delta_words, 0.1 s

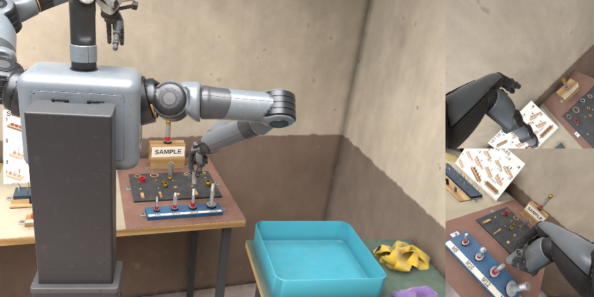R -38 719 1501, -7 100 -3, -47 0 88, 4, tips 16 33 124, 25 62 125, 6 44 66, -13 42 59. L -367 300 1663, 0 100 0, 11 0 -99, 96, tips 17 13 122, 29 -106 123, 6 -107 125, -18 -107 121. Camera 875, 3 38 92, 100 -9 0

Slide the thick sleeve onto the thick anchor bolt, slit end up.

R right 8 down 5 near 9 tipaway 0 close 4t501507498i499493498m500500501r500500500 L away 1
